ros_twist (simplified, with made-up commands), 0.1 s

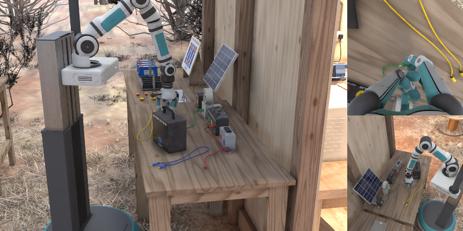R 434 178 79, -4 -6 -100, 12 99 -6, 32, tips 0 32 90, 12 -7 147, 6 12 147, -16 22 108, 18 6 106. Base. Camera 848 -2126 897, -15 93 -33, 99 16 -1

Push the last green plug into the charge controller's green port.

twist: {linear: {x: 0.066, y: 0.036, z: -0.040}, angular: {x: -0.01, y: 0.17, z: 1.26}}
gripper: {position: 0.017}
thumb: {thumb_x: 0.000, thumb_y: 0.000, thumb_z: 0.000}
index: {index_x: 0.000, index_y: 0.000, index_z: 0.000}
middle: {middle_x: 0.000, middle_y: 0.000, middle_z: 0.000}
ring: {ring_x: 0.000, ring_y: 0.000, ring_z: 0.000}
little: {little_x: 0.000, little_y: 0.000, little_z: 0.000}
cmd_vel: {linear: {x: 0.000, y: 0.000}, angular: {z: 0.00}}
